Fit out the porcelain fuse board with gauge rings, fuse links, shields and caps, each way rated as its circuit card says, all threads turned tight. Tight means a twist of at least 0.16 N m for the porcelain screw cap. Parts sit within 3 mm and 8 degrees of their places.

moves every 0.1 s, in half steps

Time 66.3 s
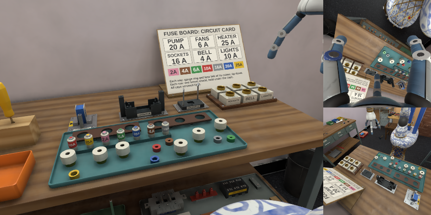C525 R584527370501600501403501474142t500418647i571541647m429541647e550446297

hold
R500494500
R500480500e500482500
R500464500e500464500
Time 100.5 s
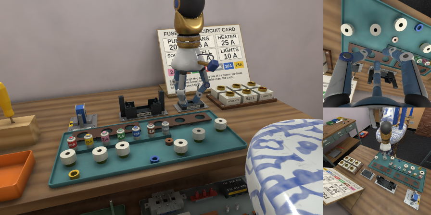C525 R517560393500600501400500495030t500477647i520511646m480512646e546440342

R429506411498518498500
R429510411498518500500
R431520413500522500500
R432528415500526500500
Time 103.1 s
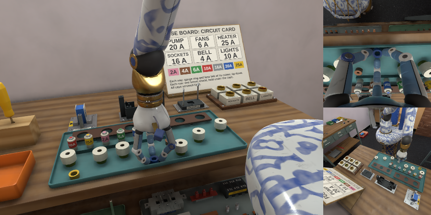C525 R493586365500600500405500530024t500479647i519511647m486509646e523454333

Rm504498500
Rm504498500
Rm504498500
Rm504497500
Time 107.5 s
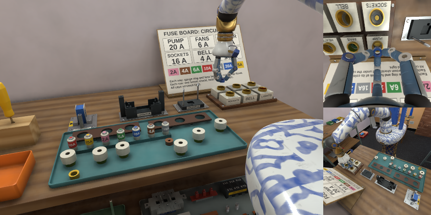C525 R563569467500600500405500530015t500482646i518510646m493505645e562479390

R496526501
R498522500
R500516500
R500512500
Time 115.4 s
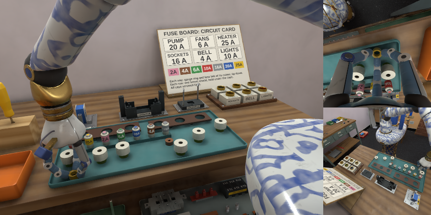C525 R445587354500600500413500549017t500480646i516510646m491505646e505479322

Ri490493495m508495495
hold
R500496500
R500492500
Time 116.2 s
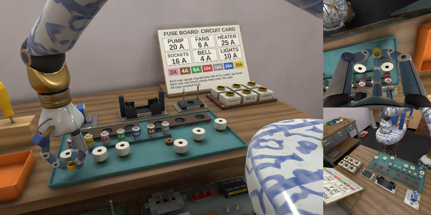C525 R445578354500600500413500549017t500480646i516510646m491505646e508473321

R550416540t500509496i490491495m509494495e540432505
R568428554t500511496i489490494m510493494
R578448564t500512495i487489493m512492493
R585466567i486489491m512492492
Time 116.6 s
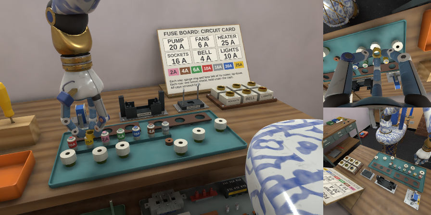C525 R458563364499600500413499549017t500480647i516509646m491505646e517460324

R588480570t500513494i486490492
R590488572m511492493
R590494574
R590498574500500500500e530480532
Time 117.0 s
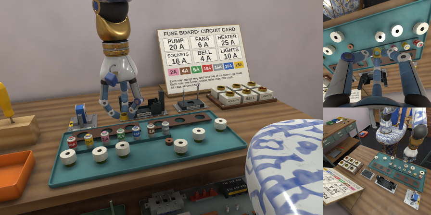C525 R477560379500600500413500550016t500480647i516509646m491505646e525452331

R588500572t500509496i491492495m507495496
R588500570
R588500572
R589498574
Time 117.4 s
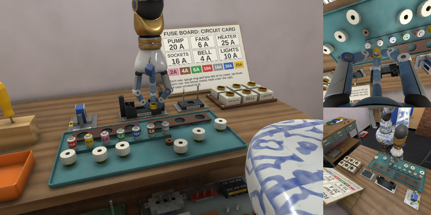C525 R493560392500600500413500549017t500479647i516509646m491505646e532448339

R590500572
R590500572
R588498572
R588498572e524504544
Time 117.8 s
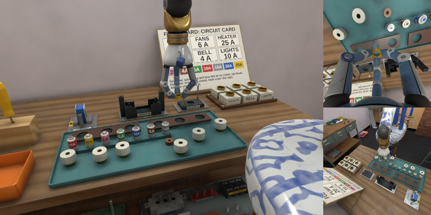C525 R515560409500600500413500549017t500479647i516509646m491505646e539448348

R588500572e524508544
R589500574e527510547
R590500574e529514549
R590498574e531514548
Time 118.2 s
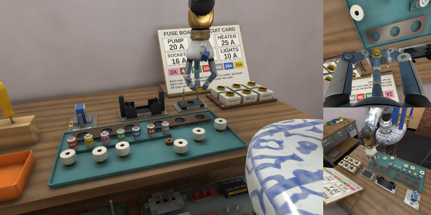C525 R533560424500600499413501549017t500479647i516509646m491505646e544450358

R590500572t500511495m506495496e534518550
R588500572502500502500e536522551
R590500572e536526551
R590498572i491491495m507494496
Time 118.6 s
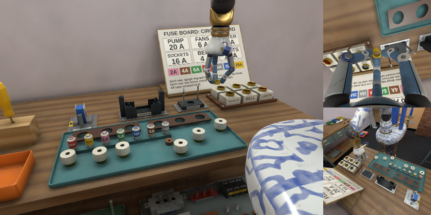C525 R553560439500600500413500549017t500480646i516510646m491505646e552455369

R588498572
R590500574m506495496
R590500574502502500500
R590502574t500511495i490490494m508494495
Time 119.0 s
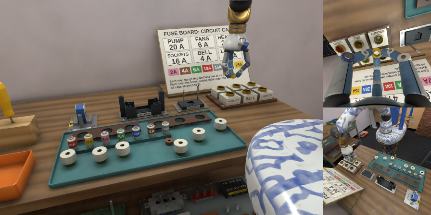C525 R569560452500600499413500549017t500480646i516510646m491505646e562463381

R590504572t500513494i489489493m510493494
R590508572i487488492m511492493
R588512570
R580520564
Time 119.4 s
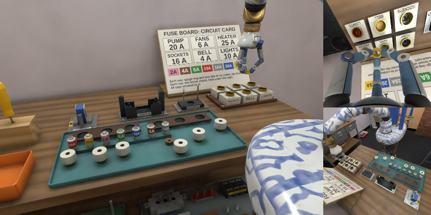C525 R590562469500600499413501550017t500480646i516509646m491505646e575477392

R560526548
R535530529
R513524513
R503516503t501512495i489490494m507494496
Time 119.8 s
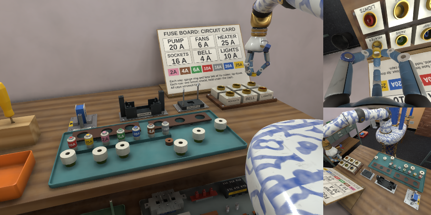C525 R599567476500600499413500549017t500480646i516509646m491505646e584491397

R498506502t501510496i491491495m505495497
R498502500
hold
Rt501511495
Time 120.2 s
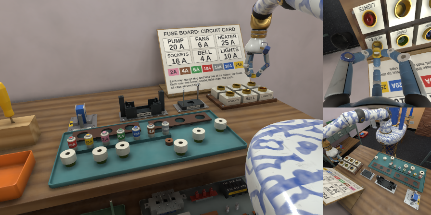C525 R599568476500600500413500549017t500479646i516509646m491505646e584491397

hold
hold
R498512500
R498524498
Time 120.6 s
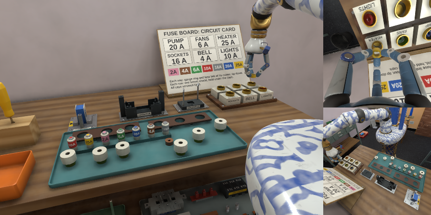C525 R598569476500600500413500549017t500480646i516509646m491505646e584491397

R498528500
R498522500
R500518500
R500514500
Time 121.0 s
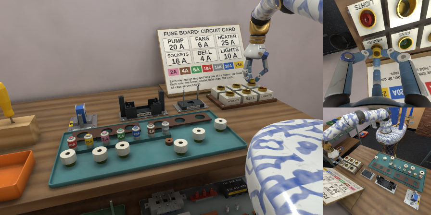C525 R598574476500600500413500549017t500480646i516509646m491505646e584493397

hold
R500502500
hold
hold
Rt500506498i495495498m502498499
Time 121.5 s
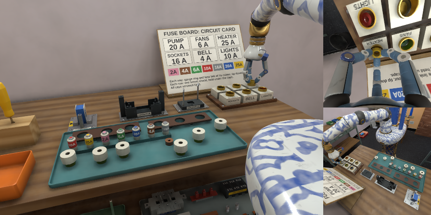C525 R598575476500600500413500549017t500480646i516509646m491505646e584494397

Rt500501500i499500500m501500500
Rt500499500i501500500m499501500
Rt500498500i502501500m499501500
Rt500498499m498501499
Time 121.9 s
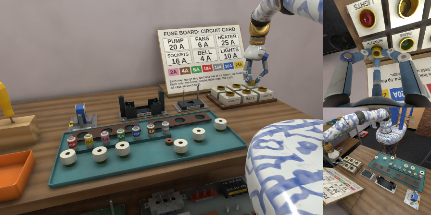C525 R598575476500600500413500549020t500477647i517510647m489506647e584494397

Rt500498500i503501500m497501500
Rt500495500i505503500m492505500
Rt500496500i506503500m490506500
Rt500499500i503502500m492505500
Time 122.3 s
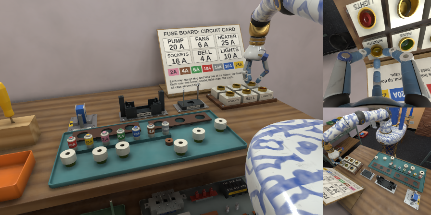C525 R598575476500600500413500549028t500474647i520512646m485508646e584494397

Rt500502500i501500500
Rt500503500i499499500
hold
hold
hold
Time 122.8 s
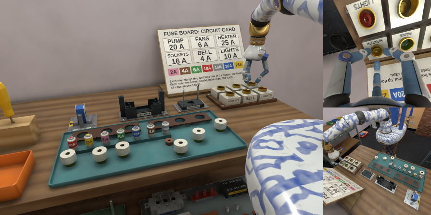C525 R598575476500600500413500549033t500476647i521512646m479512646e584494397

R498476498500498500500
R492452494500494500500t500499500i501501500m499501500
R471440472500484500500e462426478
R449444446500478500500e440396462
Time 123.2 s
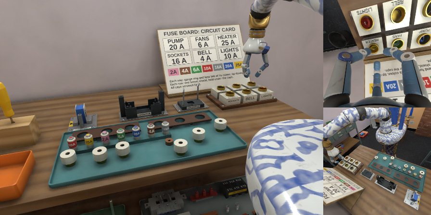C525 R594566472500600500410500543035t500475647i522513646m478512646e580486395

R430456428500478500500e433390449
R423470421498480500500e438406444
R420484418498484500500
R420490418498486498500
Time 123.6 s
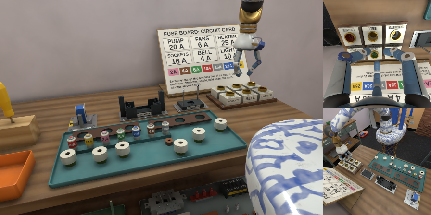C525 R579560456500600501405499531035t500475647i522513646m478513647e567465384

R420494418498486498500
R420498418498486498500
R420500418498486500500
R422500417498484500500
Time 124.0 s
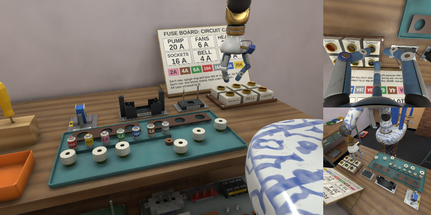C525 R562560440500600501402500521035t500475647i522513646m478513647e559453372

R422500417498484500500e467466444
R420500418498484500500
R420500420498484498500
R422500419498484498500
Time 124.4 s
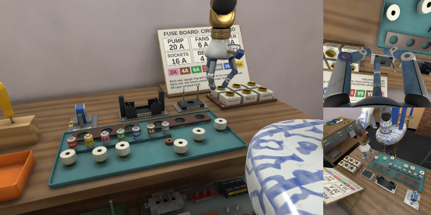C525 R545560423500600501400500510035t500475647i522513646m478513647e553446360

R422500419498484500500
R422498419498484500500
R422500419498486500500
R425502421498488500500
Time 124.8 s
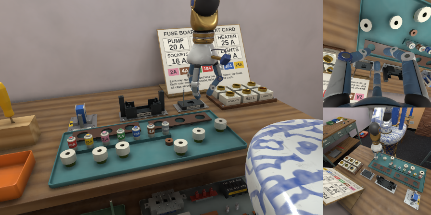C525 R529560406500600500400500499035t500475647i522513646m478513647e549442350

R423506421500486500500e474494457
R422510419500486500500e470498458
R422520419498484500500e468504466
R428530426498482500500
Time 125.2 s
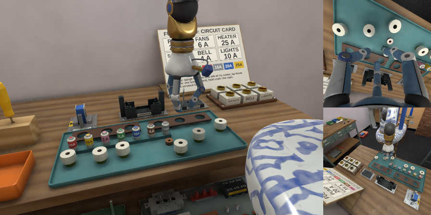C525 R512563389500600500401500488035t500475647i522513646m478513647e544441341

R441544437498480500500
R455552453500480500500
R473546473500484502500
R490536490500490502500
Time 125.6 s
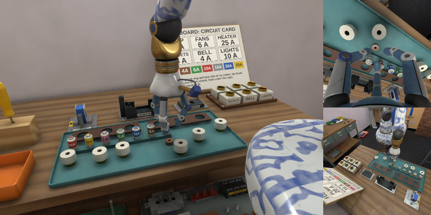C525 R504573381500600500403500476035t500475647i522513646m478513647e536446340

R500522498
R500510500
R502504500
hold
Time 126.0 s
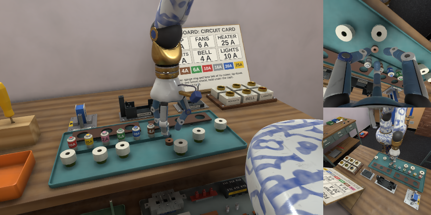C525 R504575381500600500403500475035t500475647i522513646m478513647e535447342

hold
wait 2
R498518502500506500500t500502500i499499500m502499500
R497536503500512500500t500506498i494496498m507496498
R497544503t500502500i499499500m502499500
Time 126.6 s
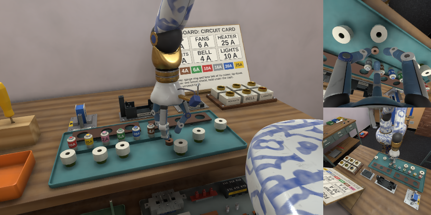C525 R504579381500600500402500479032t500477646i521512646m480512646e533450343

R500540500t500505499i494496498m506497498
R500532500t500500501i500500501m500500501
R500522498t500504501i497499501m503498501
R500510500t500503500i498499501m499500501
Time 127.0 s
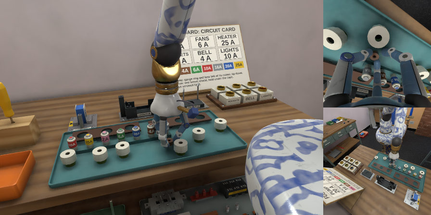C525 R504586382500600500402500480025t500479646i518510646m483510646e530454346

Rt500499500i497498500m499501500
Ri496497500
Ri496498500m499500500
R500500500i496498500
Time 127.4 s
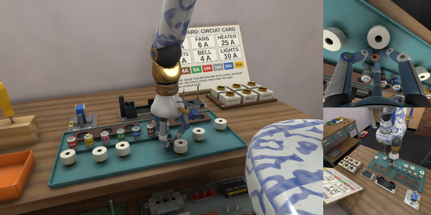C525 R504587382500600500402500480024t500478647i514508647m481511646e530454346

Ri496498500
Ri496498500
Ri496498500
Ri496498500
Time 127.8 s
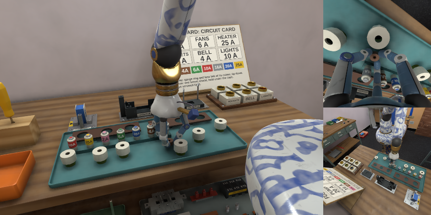C525 R504587382500600500402500480021t500478647i510506647m481511647e530454346

Ri495497500
Ri495497500
Rt500503499i497498498m504498498
R500496500t500507497i494496495m509495496
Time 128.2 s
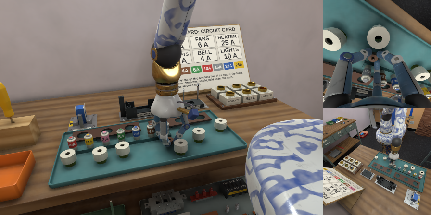C525 R504587382500600500402500480018t500478647i506503647m481511647e530454346

R500490500t500507498
R502472500t500507498i494496496m508495497
R504450501t500508497i493496496m509494496
R512426510i492496496m509493496e533460472
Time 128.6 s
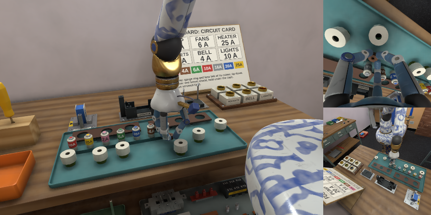C525 R504581382500600501402500480014t500480646i505502645m484511646e533450344

R525410521t500509496i492496495m510492495e545454471
R543414537t500508497i492496495m510493495
R561428552t500506498i493496496m509495496
R574450563t500495503i506504505m495503503
